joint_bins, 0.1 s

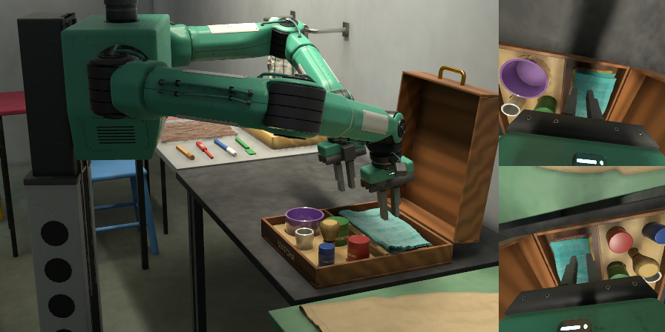R joints 91 34 -107 90 -93 65 -52, 660 -159 130, 12 9 -99, -94 -32 -15, 18. L joints 92 21 -110 97 -100 70 9, 590 41 129, 15 2 -99, 93 34 15, 18. Torso joints 670. Base. Camera 325 -1697 732, 1 95 -30, 100 -1 -1

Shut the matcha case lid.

128 128 128 128 128 128 128 42 128 128 128 128 128 128 128 41 136 128 128 128
